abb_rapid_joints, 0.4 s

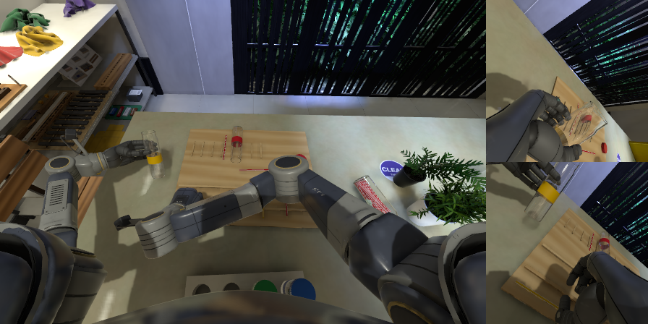R joints -28 56 -85 86 21 -106 108, 294 174 88, 0 -1 -100, 100 -2 0, 7, tips 18 31 106, 18 63 108, 6 43 74, -10 40 66, -22 39 60. L joints 78 40 -61 62 106 -80 22, 491 321 148, 4 -100 -2, -87 -5 49, 41, tips 15 -19 124, 20 -74 125, 3 -74 125, -13 -75 121, -27 -70 109. Torso joints 571. Base. Head 0 57. Camera 102 4 669, 54 0 -84, 0 -100 0
T_ROB_R: MoveAbsJ [-28.2,56.1,-84.8,86.4,20.8,-106.0,107.6], vmax, fine, tool0;
T_ROB_R: g_MoveTo 7.1;
T_ROB_R: Set_thumb [17.6,31.0,106.4];
T_ROB_R: Set_index [17.7,63.0,107.7];
T_ROB_R: Set_middle [6.4,43.2,74.4];
T_ROB_R: Set_ring [-9.8,40.2,66.4];
T_ROB_R: Set_little [-21.7,39.2,59.9];
T_ROB_L: MoveAbsJ [77.8,39.6,-60.6,62.3,106.3,-80.1,21.5], vmax, fine, tool0;
T_ROB_L: g_MoveTo 40.8;
T_ROB_L: Set_thumb [15.4,-18.6,124.3];
T_ROB_L: Set_index [20.3,-74.3,125.2];
T_ROB_L: Set_middle [3.4,-74.4,125.4];
T_ROB_L: Set_ring [-12.8,-74.6,121.4];
T_ROB_L: Set_little [-27.3,-70.0,109.4];
Set_torso [571.4];
Set_base [0.0,0.0,0.0];
Set_head [0.0,57.3];

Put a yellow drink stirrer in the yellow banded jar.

T_ROB_R: MoveAbsJ [-29.2,53.8,-85.8,82.9,18.8,-102.7,109.0], vmax, fine, tool0;
T_ROB_R: g_MoveTo 7.2;
T_ROB_R: Set_thumb [17.8,31.2,106.6];
T_ROB_R: Set_index [18.2,63.5,108.4];
T_ROB_R: Set_middle [6.3,43.4,74.0];
T_ROB_R: Set_ring [-9.9,40.4,66.0];
T_ROB_R: Set_little [-21.6,39.2,59.9];
T_ROB_L: MoveAbsJ [77.9,39.7,-60.7,62.4,106.2,-80.2,22.1], vmax, fine, tool0;
T_ROB_L: g_MoveTo 26.2;
T_ROB_L: Set_thumb [15.6,-55.6,111.3];
T_ROB_L: Set_index [20.1,-52.3,119.3];
T_ROB_L: Set_middle [4.6,-61.7,121.4];
T_ROB_L: Set_ring [-11.8,-70.0,120.6];
T_ROB_L: Set_little [-27.1,-68.7,109.3];
Set_base [0.2,0.0,0.0];
Set_head [0.0,57.1];
